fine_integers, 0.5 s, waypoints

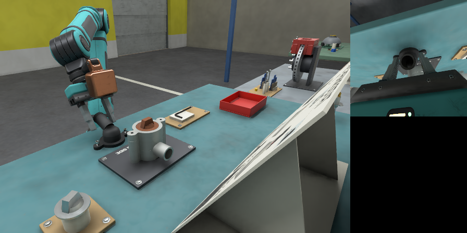R 373 -56 886, 48 14 -87, -28 96 0, 53. Camera 958 -187 1165, -76 49 -42, 55 84 0
37272,-5583,88643,-3684,25964,945,5251

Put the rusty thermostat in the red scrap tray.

35852,-5569,95097,-2086,26372,585,5250
